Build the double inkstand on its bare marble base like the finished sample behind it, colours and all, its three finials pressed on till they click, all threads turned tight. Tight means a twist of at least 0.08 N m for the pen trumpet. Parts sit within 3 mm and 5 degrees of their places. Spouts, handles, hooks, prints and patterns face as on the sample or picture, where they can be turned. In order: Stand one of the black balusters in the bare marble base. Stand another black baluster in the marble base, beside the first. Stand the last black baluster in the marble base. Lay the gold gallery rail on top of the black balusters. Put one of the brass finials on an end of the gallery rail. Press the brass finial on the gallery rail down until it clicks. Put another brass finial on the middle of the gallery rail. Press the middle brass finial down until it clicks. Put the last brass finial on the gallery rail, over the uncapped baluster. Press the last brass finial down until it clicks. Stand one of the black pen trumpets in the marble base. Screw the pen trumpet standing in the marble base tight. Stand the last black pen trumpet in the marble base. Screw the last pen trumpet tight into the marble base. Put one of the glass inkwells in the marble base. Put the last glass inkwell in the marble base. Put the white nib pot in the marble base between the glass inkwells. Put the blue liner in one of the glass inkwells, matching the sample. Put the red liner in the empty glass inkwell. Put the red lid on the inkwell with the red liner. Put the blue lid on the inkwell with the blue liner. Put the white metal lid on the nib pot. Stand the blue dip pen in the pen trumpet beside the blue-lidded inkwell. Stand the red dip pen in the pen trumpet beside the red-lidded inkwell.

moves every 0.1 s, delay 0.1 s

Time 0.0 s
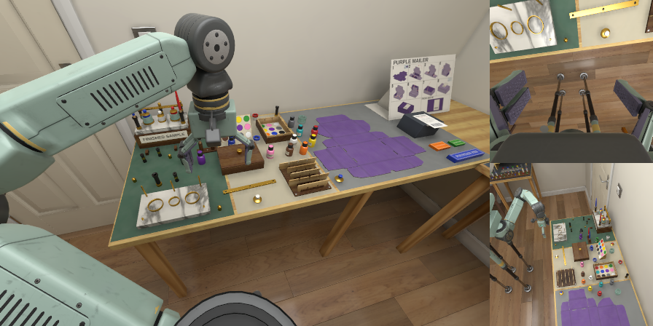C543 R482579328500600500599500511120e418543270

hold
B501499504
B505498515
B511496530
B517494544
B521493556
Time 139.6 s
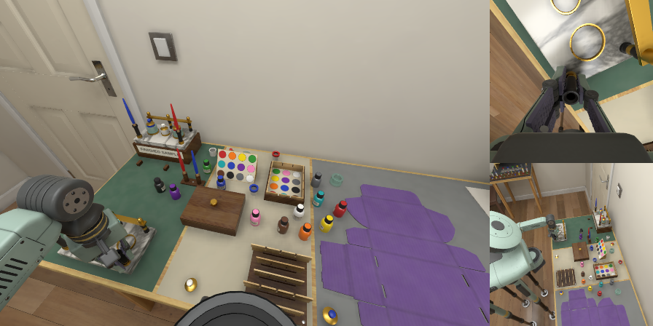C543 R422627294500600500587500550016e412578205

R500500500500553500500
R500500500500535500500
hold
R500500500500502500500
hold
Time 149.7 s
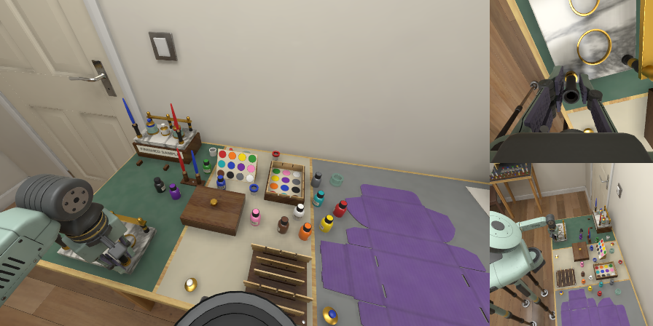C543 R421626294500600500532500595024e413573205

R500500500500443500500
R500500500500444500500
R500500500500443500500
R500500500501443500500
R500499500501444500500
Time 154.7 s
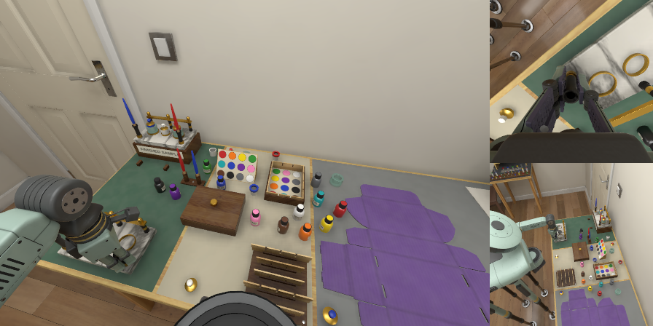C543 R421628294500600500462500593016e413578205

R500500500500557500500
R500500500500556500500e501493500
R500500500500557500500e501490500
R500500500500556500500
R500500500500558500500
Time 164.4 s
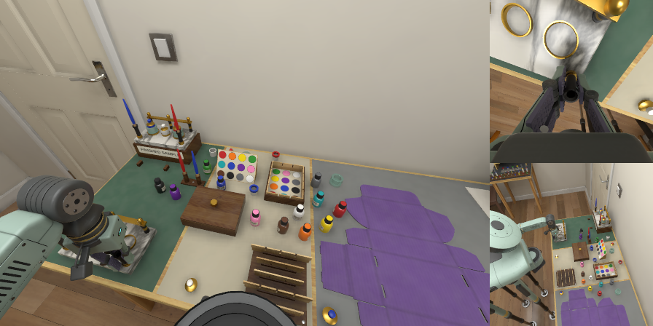C543 R422627294500600500599500517016e412581206

hold
R500500500
R501500499500490500500
R501500500500471500500
R500500500500458500500
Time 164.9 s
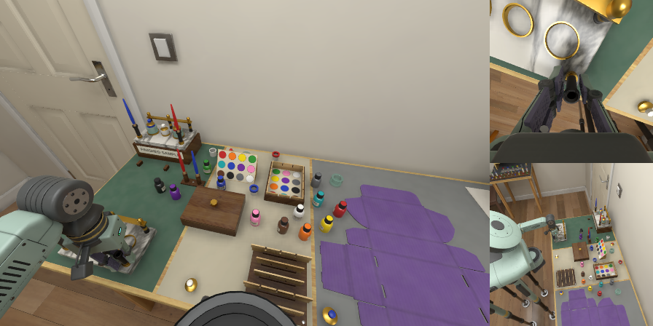C543 R422627294500600500594500535024e412580205

R499499500500453500500
R500500500500452500500
R500500500500451500500
R500500500500452500500
R500500500500452500500
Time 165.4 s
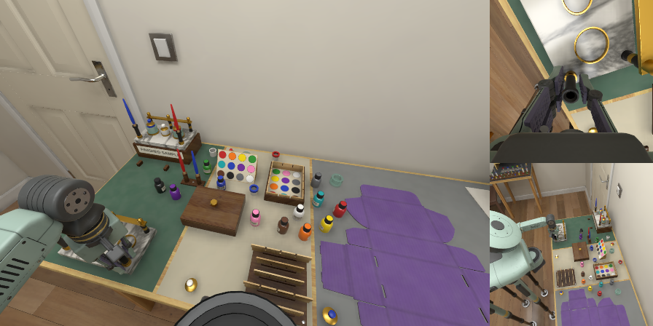C543 R421627294499600500542500591024e413576205

R500500500501452500500
R500500500501452500500
R500500499500452500500
R500500500500452500500
R500500500500462500500
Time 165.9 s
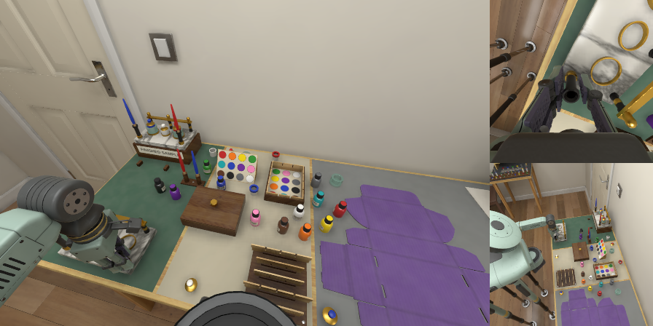C543 R421627294499600500449500586024e413571204

R500500500500482500500
hold
hold
R500500500500500500484
hold
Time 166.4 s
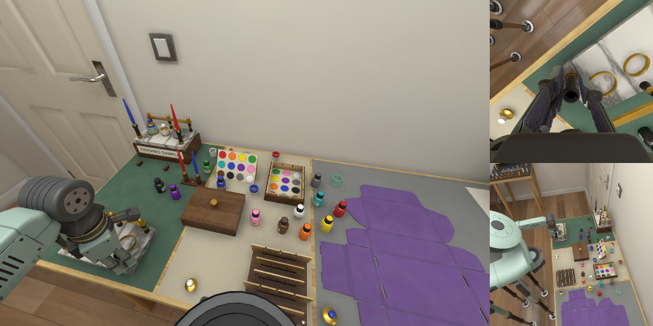C543 R421627294499600500436500577024e413570204

hold
hold
hold
hold
R500500500500511500500
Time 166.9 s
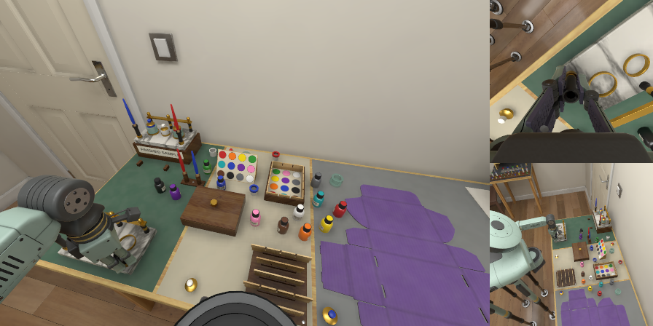C543 R421627294500600500436500577016e413570204

R500500500500529500500
R500500500500543500500
R500500500500549499500
R500499500500538500500
R500499500500519500500
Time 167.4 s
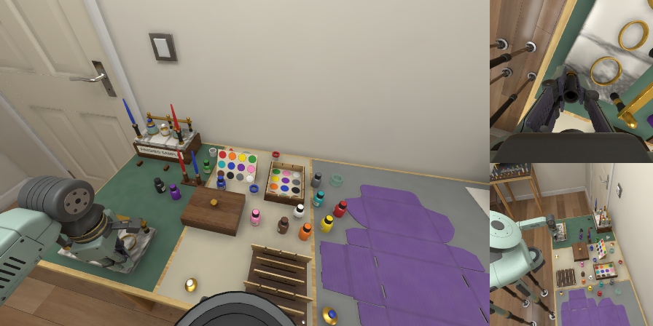C543 R422627294500600500490500600016e413574205

hold
R500499500500501500500
hold
R500499500500511500500
R500499500500529500500
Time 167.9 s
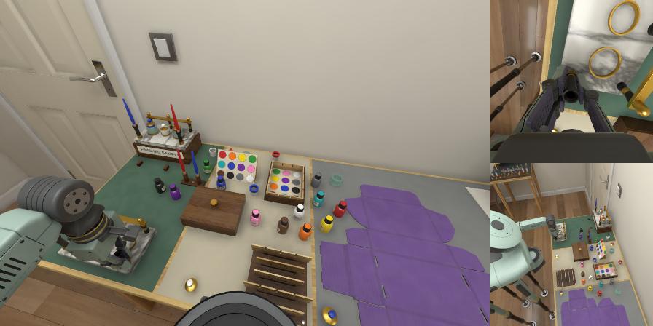C543 R422627294500600500501500600016e413574205

R500499500500543500500
R500500500500547500500
R500500500500538500500
R500500500500520500500
hold
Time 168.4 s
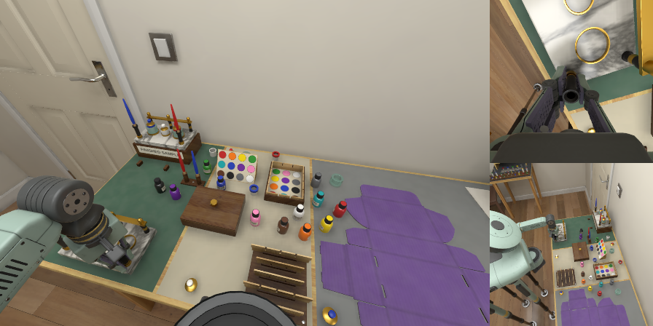C543 R422627294500600500563500577015e413577205

R500500500500501500500
hold
R500500500500501500511
hold
hold
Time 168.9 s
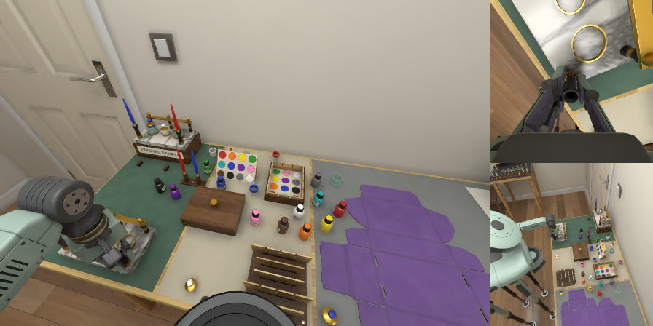C543 R422627294500600500564500577027e413577205

hold
R500495500
R500486500
R500473500e502477500
R500461500e505462500
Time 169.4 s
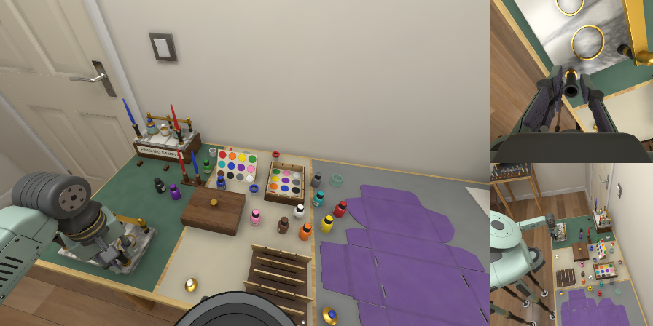C543 R422618294500600500564500577027e413572205

R503453504
R508452510
R516463521500499499528
R524477534500498500500
R530490542500497500500
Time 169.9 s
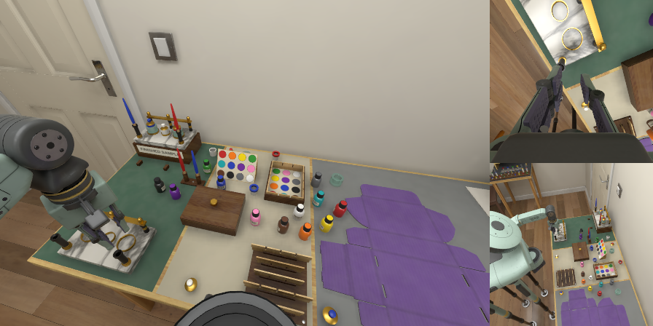C543 R428600303500600500563500578034e412557215

R533497545500495500500
R534500546500494499500
R533501545500494499500e500483552
R533500545500494500500
R533500545501494500500
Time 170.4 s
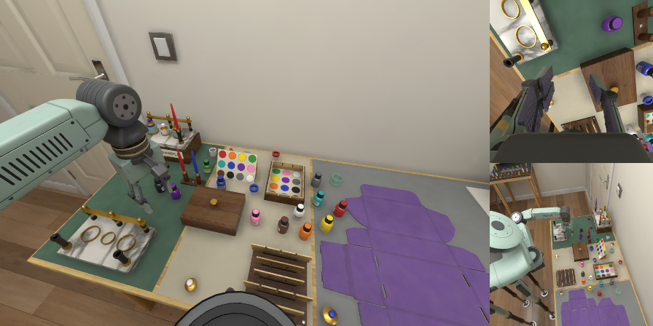C543 R445599326500600499555501583055e411547244

R533500545501494500500e503506557
R532501545501494500500e506509557
R533501546501494500500
R533500545501494500500
R533500544501495500500
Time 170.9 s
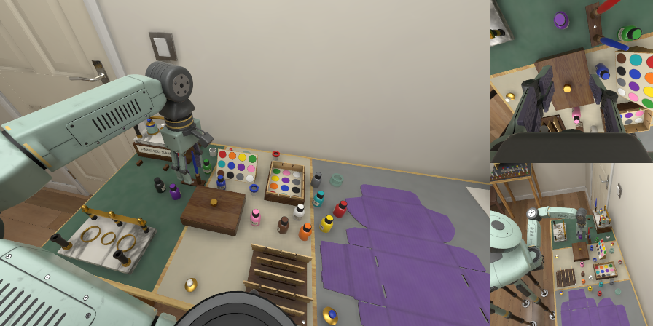C543 R465599352500600499545501589055e417547273

R532500545501494500500
R532500545501494500500
R533500546501494500500
R532501545501494500500
R532501545501494500500
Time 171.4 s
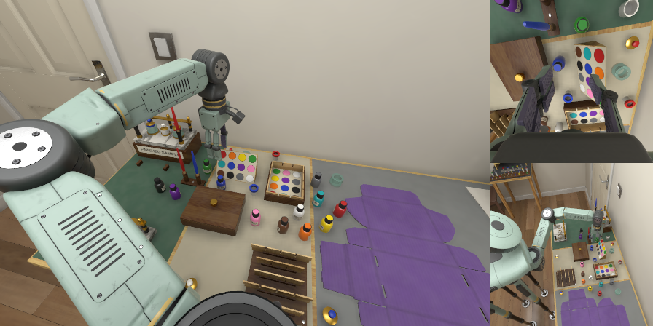C543 R480599373500600499536501593055e432547298

R533501545501494500500
R532502545501494500500
R529510541502495500500
R524523535502495500500
R515536524501496500500
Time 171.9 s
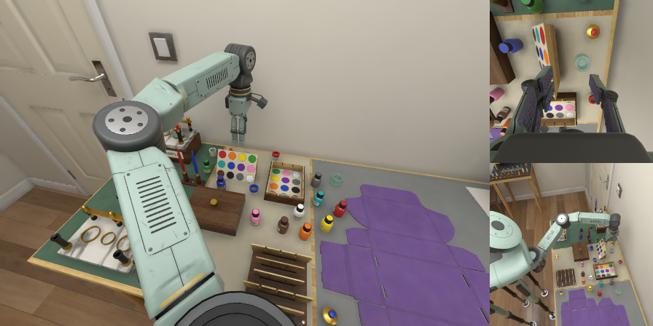C543 R497606396500600499525501597055e453552317

R507545512
R501543505501499500500
R499533501
R499518500
R499508499
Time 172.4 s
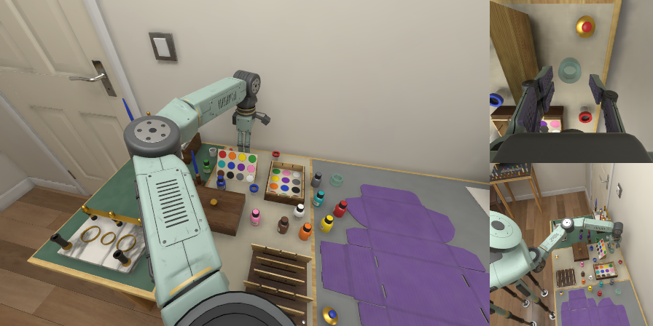C543 R499622398500600500524500597055e454561320

R499501500
hold
hold
R500505499
R500511499
R500517499
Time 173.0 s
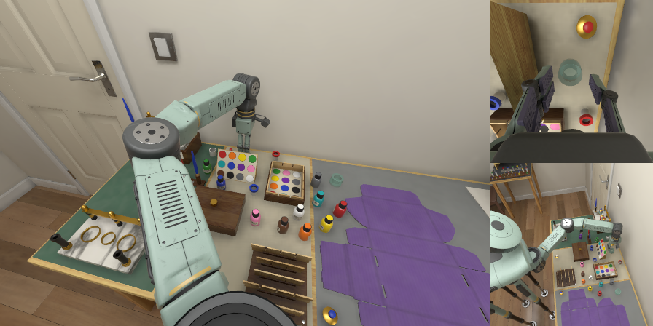C543 R498623398500600500524500597055e453562320

R500519499
R500518499
R500512500
R500506500
hold
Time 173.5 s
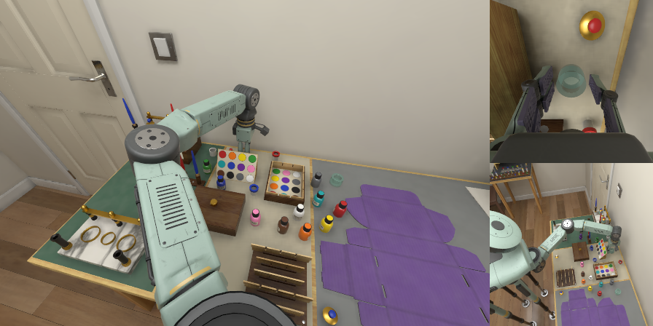C543 R498631398500600500524500597055e452565320

hold
R500500500500500500479
hold
hold
hold
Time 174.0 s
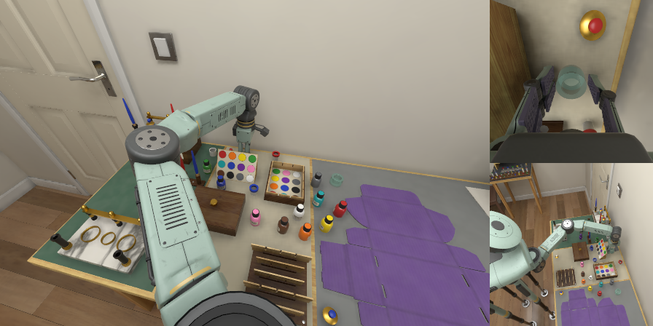C543 R498632398500600500524500597044e452565320

hold
hold
R500498500500500500493
R500491500500500500504
R500481500
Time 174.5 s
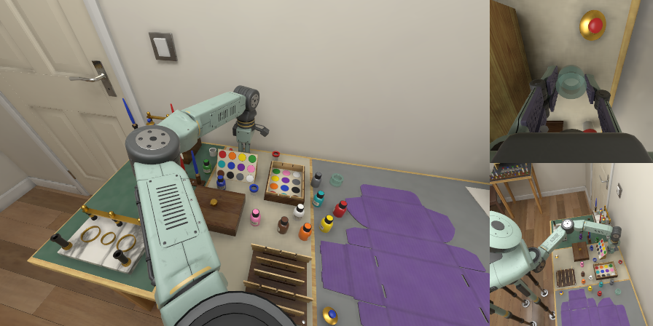C543 R499630398500600500524500597040e452565320

R499467499
R499455497
R498449493500499500500
R497447488500498500500
R494450482500497500500
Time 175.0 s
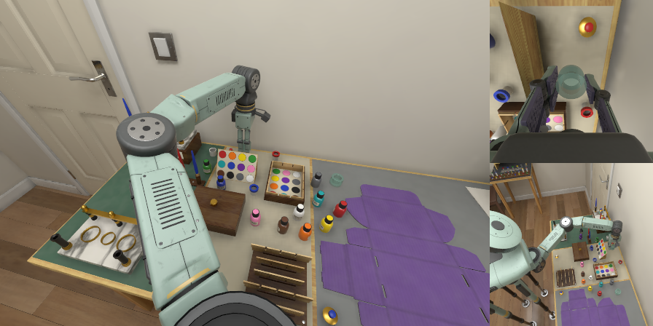C543 R498610396500600501523499597040e452554317

R492455474499495500500
R489464464499492500500
R486476455499490500500e470484469
R481489452499489500500e464495467
R476496451499488500500e462499463
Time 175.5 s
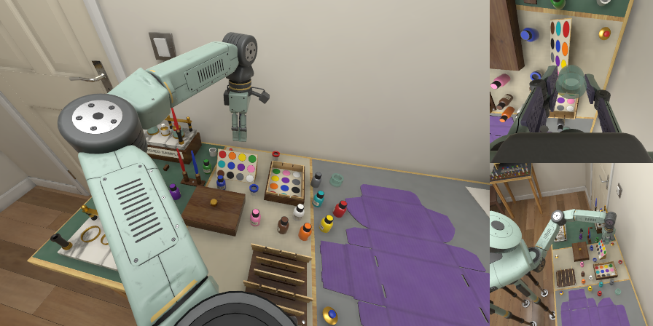C543 R492592378500600501510499599040e439544303

R469500455499488500500
R464501458499488500500
R459501462499488499500
R457501465499489499500
R454501468499489500500
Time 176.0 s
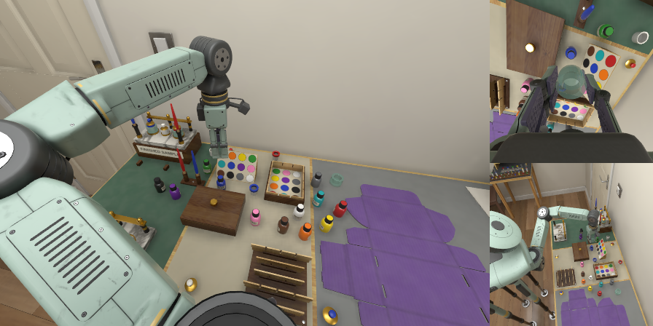C543 R474591356500600501489499599040e422543280

R454500471499488500500
R452500473499488500500
R450500473499488500500
R452500475500489500500
R450500476500489500500
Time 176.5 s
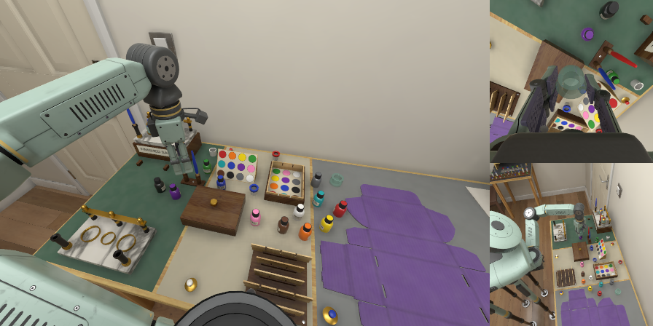C543 R447591340500600501466500594040e413545257

R450501477499489500500
R450501478499488501500e496503467
R450503478500488501500e498502469
R450504478500489501500e498504470
R451508478500489500500e498507474
